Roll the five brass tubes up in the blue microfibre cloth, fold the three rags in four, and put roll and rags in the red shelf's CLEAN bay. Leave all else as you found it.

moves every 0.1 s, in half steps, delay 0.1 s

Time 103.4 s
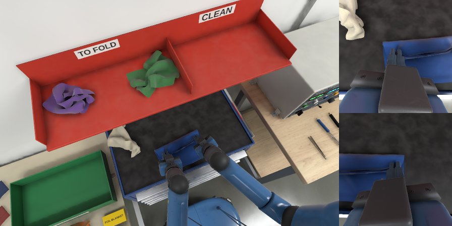C564 R531742333472569566580479556004e609704243 L492741311474569567596511525004e505703192

hold
hold
hold
R500500500500500500522 L500500500500500500522
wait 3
R500500502
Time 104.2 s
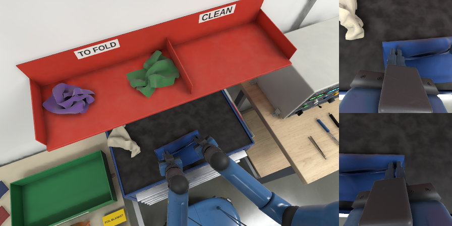C564 R531742332471569566580479556016e609704243 L493741311474569568596511525007e505703192

L500500500
hold
hold
hold
hold
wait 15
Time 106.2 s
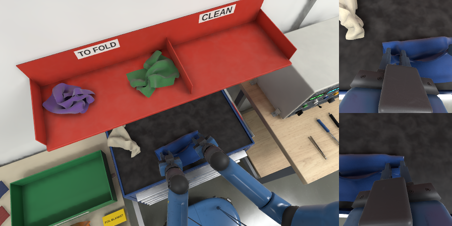C564 R531741333471569566580479556026e609704243 L493741311474569568596511525026e505703191

hold
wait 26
R508496495496506500500 L497496490496496498500
R517490490492512501500 L494492480491492495500
R522484482486514503500 L498486474489490491500
R524482474483516508500 L503482470489488487500
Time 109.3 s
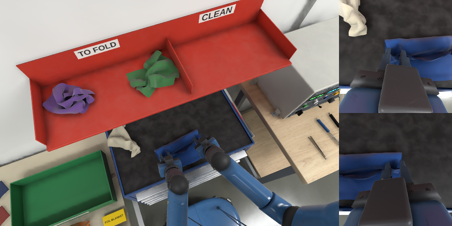C564 R533740331475572564583482553026e609704242 L492740308474573564595510529026e505703191

R525486468479518508500 L509486467489488487500
R525494464479516508500 L513494469487490487500
R521498468482512506500 L514498475489492489500
R514500477486510503500 L510500481491494491500
R507500487492506503500 L505500490
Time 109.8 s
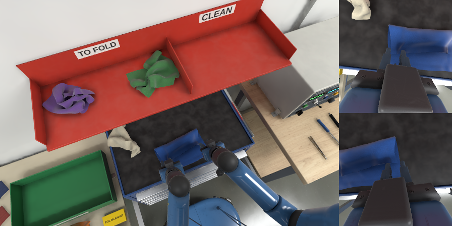C564 R540737322478581554591497542026e612704240 L495738300477582553593502537026e505703190

hold
hold
hold
R503504494494498499500 L506506495496498498500
R505512488490498497500 L509512489491494495500
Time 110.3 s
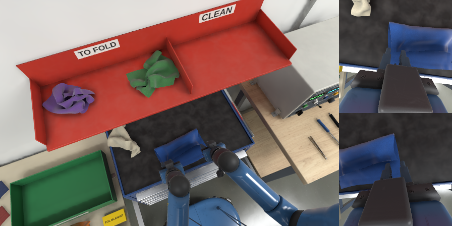C564 R540738321478583552591498541026e613704239 L495738299478583551593501538026e505703190

R507518483486498495500 L513518485485492491500
R508522479481498494500 L515522483483492491500
R508526481483498493500 L513524485485494493500
R507526487488498495500 L509526489490496495500
R503522494492500497500 L508522495493498495500
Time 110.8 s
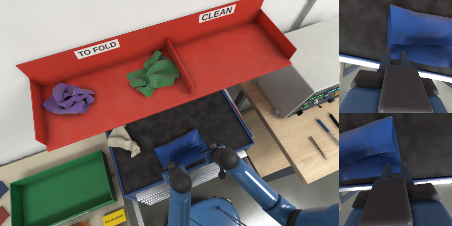C564 R542744316482590539590500543026e612704240 L499744295481590539590501544026e504703193

R500516498496500498500 L504516498496500496500
R500510498 L500508498
L500502500
hold
hold
hold
